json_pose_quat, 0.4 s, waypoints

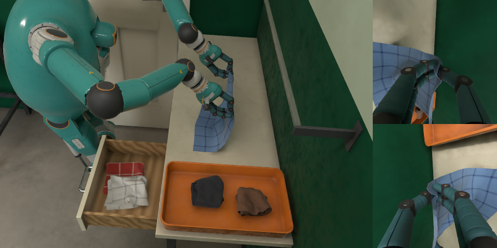R 589 -332 985, 70 -11 -71, -70 10 -70, 0, tips 0 -5 146, 12 3 147, -12 2 146. L 627 -117 989, 71 -11 -69, 68 -10 72, 0, tips 0 6 146, 12 -1 146, -12 -1 147. Base. Camera 333 -1113 1760, 9 68 -72, 99 -9 4
{"right": {"position": [0.589, -0.332, 0.985], "rotation": [0.247, -0.605, 0.700, -0.289], "gripper": 0.000, "thumb": [0.000, -0.005, 0.146], "index": [0.012, 0.003, 0.147], "middle": [-0.012, 0.002, 0.146]}, "left": {"position": [0.627, -0.117, 0.989], "rotation": [0.298, 0.696, 0.601, 0.256], "gripper": 0.000, "thumb": [0.000, 0.006, 0.146], "index": [0.012, -0.001, 0.146], "middle": [-0.012, -0.001, 0.147]}, "base": [0.000, 0.000, 0.000]}

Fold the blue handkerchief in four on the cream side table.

{"right": {"position": [0.621, -0.337, 0.951], "rotation": [0.249, -0.604, 0.700, -0.289], "thumb": [0.000, 0.019, 0.132], "index": [0.012, -0.015, 0.138], "middle": [-0.012, -0.014, 0.138]}, "left": {"position": [0.659, -0.123, 0.955], "rotation": [0.295, 0.697, 0.602, 0.253], "thumb": [0.000, -0.017, 0.132], "index": [0.012, 0.016, 0.138], "middle": [-0.012, 0.017, 0.136]}}
